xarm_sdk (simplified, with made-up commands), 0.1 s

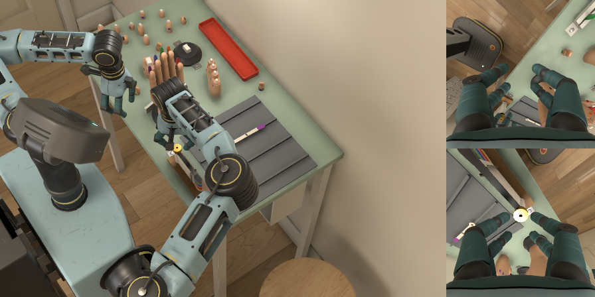R 386 167 869, 6 6 -100, -75 66 -1, 31, tips 19 -24 130, 19 23 131, -19 23 131, -19 -23 131. L 321 336 895, 0 0 -100, 82 57 0, 35, tips 19 25 131, 19 -26 131, -19 -26 131, -19 26 131. Base. Camera -35 -615 2227, 31 43 -85, 80 -59 -1
right.set_servo_cartesian([386.1, 166.8, 869.4, -179.7, 4.8, -131.1])
right.set_gripper_position(236)
right.move_thumb(18.7, -24.0, 130.5)
right.move_index(18.6, 23.2, 130.7)
right.move_middle(-18.6, 23.1, 131.0)
right.move_ring(-18.6, -23.1, 131.0)
left.set_servo_cartesian([320.7, 336.3, 894.9, -179.8, 0.1, 125.1])
left.set_gripper_position(265)
left.move_thumb(18.6, 25.4, 131.2)
left.move_index(18.6, -25.6, 131.4)
left.move_middle(-18.6, -25.6, 131.4)
left.move_ring(-18.6, 25.6, 131.4)
base.move(0.0, 0.0, 0.0)

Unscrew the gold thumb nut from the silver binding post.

right.set_servo_cartesian([392.4, 155.6, 869.8, -179.8, 5.0, -170.6])
right.move_thumb(18.7, -23.8, 130.5)
right.move_index(18.6, 23.1, 130.8)
right.move_middle(-18.6, 22.7, 131.0)
right.move_ring(-18.6, -22.7, 131.0)
left.set_servo_cartesian([320.6, 336.4, 895.1, -179.8, 0.1, 125.1])
left.set_gripper_position(268)
left.move_thumb(18.6, 25.6, 131.2)
left.move_index(18.6, -25.9, 131.4)
left.move_middle(-18.6, -26.0, 131.4)
left.move_ring(-18.6, 26.0, 131.4)
base.move(-0.2, -0.1, 0.0)
